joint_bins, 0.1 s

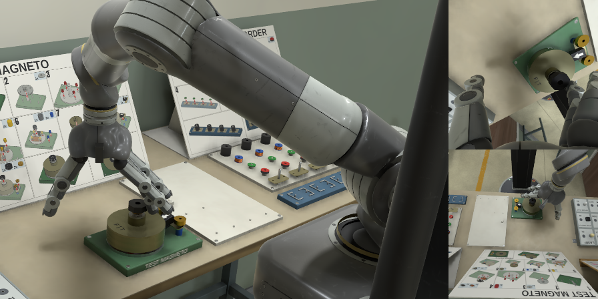R joints -59 57 -65 104 37 72 79, 578 112 92, -3 -4 -100, -61 -79 5, 152, tips 0 -93 176, 30 125 157, 0 98 174, -30 124 157. Torso joints 788. Camera -412 871 778, 62 -67 -40, -70 -71 11

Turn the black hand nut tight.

127 129 129 124 127 130 132 255 128 128 128 128 128 128 128 128 128 128 128 128 128
